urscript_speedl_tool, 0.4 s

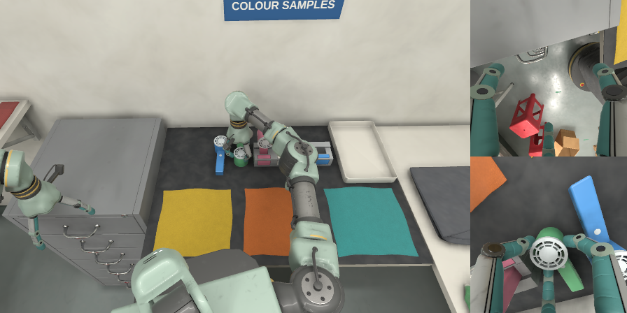R 9 844 693, 5 99 -9, -51 10 86, 50, tips 0 -32 146, 29 16 146, -29 16 146. L -503 717 363, 0 100 0, 96 0 26, 142, tips 0 82 147, 71 -41 147, -71 -41 147. Base. Camera 892, -1 78 63, 100 2 0

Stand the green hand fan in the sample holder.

speedl(in_tool([0.002, -0.007, -0.073, -0.09, -0.09, -0.22]), a=5) # right
rq_move(193) # right
set_thumb([0.000, 0.000, 0.000]) # right
set_index([0.000, 0.000, 0.000]) # right
set_middle([0.000, 0.000, 0.000]) # right
speedl(in_tool([0.000, 0.000, 0.000, 0.00, 0.00, 0.00]), a=5) # left
rq_move(0) # left
set_thumb([0.000, 0.000, 0.000]) # left
set_index([0.000, 0.000, 0.000]) # left
set_middle([0.000, 0.000, 0.000]) # left
set_base([0.000, 0.000, 0.000])
